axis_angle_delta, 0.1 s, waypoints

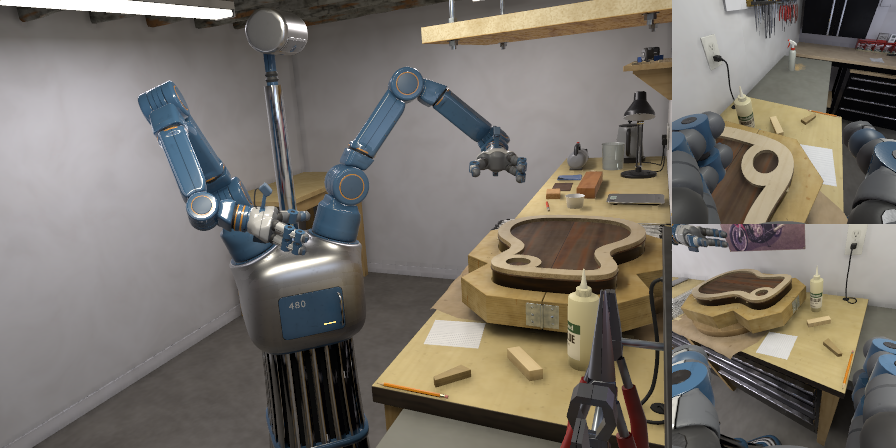R 409 -48 327, 22 93 -29, 94 -28 -19, 115, tips 0 -72 116, 15 70 117, -15 70 117. L 315 510 366, 85 -46 -25, -45 -89 9, 90, tips 0 57 116, 15 -55 117, -15 -55 117. Camera 1591 -262 634, -94 24 -25, 27 96 -10

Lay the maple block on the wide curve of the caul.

right position: 0.0 0.0 0.0
left position: 2.0 -1.1 -1.5; rotation: 0.40 0.86 0.33 3.4; gripper: 7.6; thumb: 0.0 -0.9 0.0; index: 0.0 0.8 0.0; middle: 0.0 0.8 0.0
